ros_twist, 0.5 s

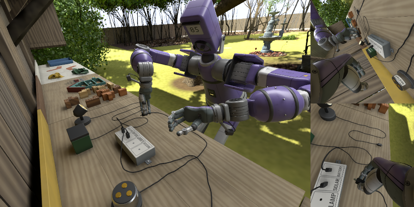R 529 -66 126, 29 49 -82, -32 -76 -57, 10, tips 16 37 123, 21 61 125, 4 61 125, -13 56 122. L 578 215 196, 99 -1 -17, 1 100 1, 23, tips 15 -28 124, 21 -66 125, 4 -66 125, -12 -67 122. Base. Camera 871 519 513, -52 -73 -45, -79 60 -7

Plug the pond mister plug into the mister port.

right_twist: {linear: {x: 0.083, y: 0.091, z: 0.069}, angular: {x: 1.17, y: 0.28, z: -0.71}}
right_gripper: {position: 0.000}
right_thumb: {thumb_x: 0.001, thumb_y: 0.013, thumb_z: -0.009}
right_index: {index_x: -0.001, index_y: -0.009, index_z: -0.004}
right_middle: {middle_x: -0.001, middle_y: -0.004, middle_z: -0.002}
right_ring: {ring_x: 0.000, ring_y: 0.000, ring_z: 0.000}
left_twist: {linear: {x: 0.000, y: 0.000, z: 0.000}, angular: {x: 0.00, y: 0.00, z: 0.00}}
left_gripper: {position: 0.023}
left_thumb: {thumb_x: 0.000, thumb_y: 0.000, thumb_z: 0.000}
left_index: {index_x: 0.000, index_y: 0.000, index_z: 0.000}
left_middle: {middle_x: 0.000, middle_y: 0.000, middle_z: 0.000}
left_ring: {ring_x: 0.000, ring_y: 0.000, ring_z: 0.000}
cmd_vel: {linear: {x: 0.000, y: 0.000}, angular: {z: 0.000}}
